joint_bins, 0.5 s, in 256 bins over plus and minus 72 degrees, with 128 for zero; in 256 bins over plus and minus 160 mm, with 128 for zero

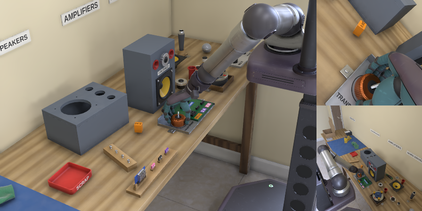R joints -91 73 -44 123 -17 -29 83, 366 263 822, 0 0 -100, 97 25 0, 54, tips 15 8 124, 21 76 125, 4 79 125, -13 71 121, -28 72 109. Torso joints 771. Base. Camera -275 1444 1691, 45 -73 -51, -86 -50 -3

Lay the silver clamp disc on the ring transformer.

128 109 124 134 118 136 124 177 128 127 128 128 135 128 128 134 128 128 139 128 128 140 128 128 128 128 128
